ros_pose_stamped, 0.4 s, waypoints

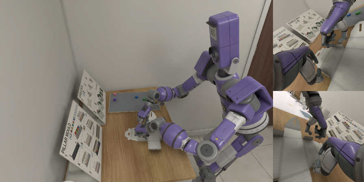R 536 -106 34, 11 9 -99, 74 66 15, 11, tips 18 29 106, 17 65 108, 6 44 74, -10 41 66. L 569 6 37, 8 -7 -99, -75 66 -10, 10, tips 17 -29 107, 18 -65 108, 6 -44 74, -10 -40 66. Base. Camera 690 869 948, -10 -84 -54, -99 13 -3
right_pose: {position: {x: 0.5363, y: -0.1056, z: 0.0344}, orientation: {x: 0.409, y: 0.910, z: 0.066, w: 0.031}}
right_gripper: {position: 0.0106}
right_thumb: {thumb_x: 0.0175, thumb_y: 0.0286, thumb_z: 0.1064}
right_index: {index_x: 0.0175, index_y: 0.0647, index_z: 0.1080}
right_middle: {middle_x: 0.0063, middle_y: 0.0437, middle_z: 0.0740}
right_ring: {ring_x: -0.0100, ring_y: 0.0407, ring_z: 0.0658}
left_pose: {position: {x: 0.5685, y: 0.0055, z: 0.0365}, orientation: {x: -0.412, y: 0.910, z: -0.048, w: 0.020}}
left_gripper: {position: 0.0104}
left_thumb: {thumb_x: 0.0174, thumb_y: -0.0289, thumb_z: 0.1066}
left_index: {index_x: 0.0176, index_y: -0.0648, index_z: 0.1075}
left_middle: {middle_x: 0.0064, middle_y: -0.0439, middle_z: 0.0739}
left_ring: {ring_x: -0.0100, ring_y: -0.0403, ring_z: 0.0661}
base: {forward: 0.0000, left: 0.0000, turn_left: 0.000}

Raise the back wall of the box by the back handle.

right_pose: {position: {x: 0.4842, y: -0.0603, z: 0.0355}, orientation: {x: 0.197, y: 0.978, z: 0.070, w: 0.014}}
right_gripper: {position: 0.0104}
right_thumb: {thumb_x: 0.0176, thumb_y: 0.0291, thumb_z: 0.1066}
right_index: {index_x: 0.0171, index_y: 0.0648, index_z: 0.1080}
right_middle: {middle_x: 0.0063, middle_y: 0.0437, middle_z: 0.0739}
left_pose: {position: {x: 0.6260, y: -0.0301, z: 0.0450}, orientation: {x: -0.578, y: 0.816, z: 0.003, w: -0.009}}
left_gripper: {position: 0.0109}
left_thumb: {thumb_x: 0.0176, thumb_y: -0.0284, thumb_z: 0.1060}
left_middle: {middle_x: 0.0063, middle_y: -0.0440, middle_z: 0.0743}
left_ring: {ring_x: -0.0100, ring_y: -0.0403, ring_z: 0.0655}
base: {forward: -0.0002, left: 0.0001, turn_left: 0.000}
